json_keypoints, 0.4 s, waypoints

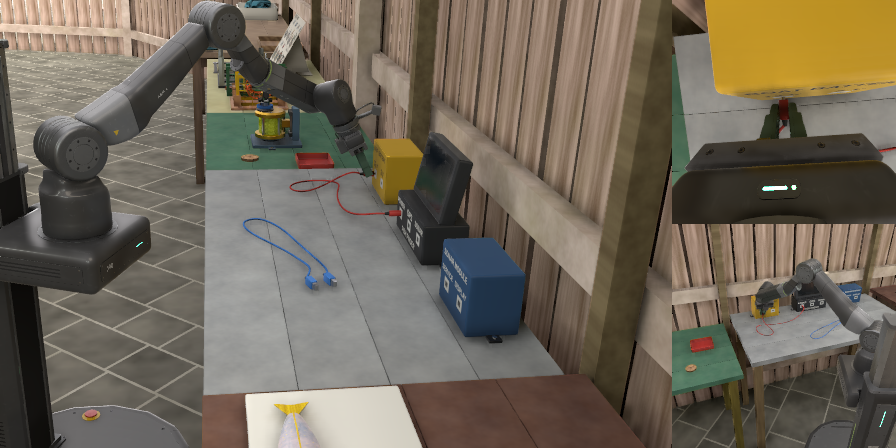R 577 567 53, 40 17 -90, 39 -92 0, 13. Base. Camera 970 -1398 679, -22 91 -36, 97 25 3
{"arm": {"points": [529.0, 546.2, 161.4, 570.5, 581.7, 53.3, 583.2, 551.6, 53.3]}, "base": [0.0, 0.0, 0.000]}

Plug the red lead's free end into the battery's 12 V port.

{"arm": {"points": [539.7, 550.9, 159.9, 586.5, 581.8, 53.3, 594.3, 563.4, 53.3]}, "base": [-0.3, -0.2, 0.001]}
